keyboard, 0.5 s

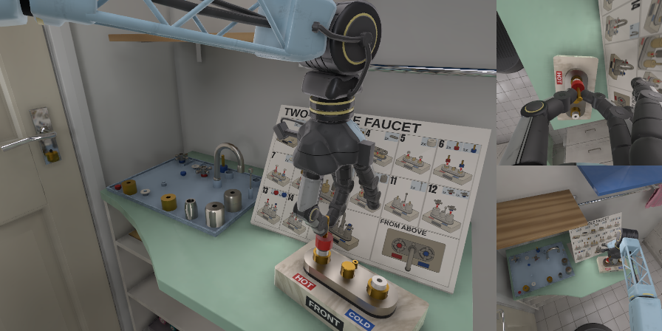R 126 284 424, 7 100 5, 74 -8 67, 4, tips 0 -15 175, 30 100 175, 0 12 178, -30 99 175. Camera 1250, 0 40 92, 100 1 0

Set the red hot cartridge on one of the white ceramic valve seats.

> a1 f12 x4
